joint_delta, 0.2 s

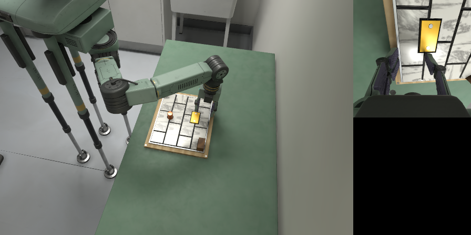R joints 51 108 -86 102 -68 94 -53, 699 14 40, -8 -2 -100, -97 -25 9, 57. Torso joints 591. Base. Camera 901 -680 942, -26 54 -80, 90 44 0

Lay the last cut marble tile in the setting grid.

R500500500500500500500507 B500500500
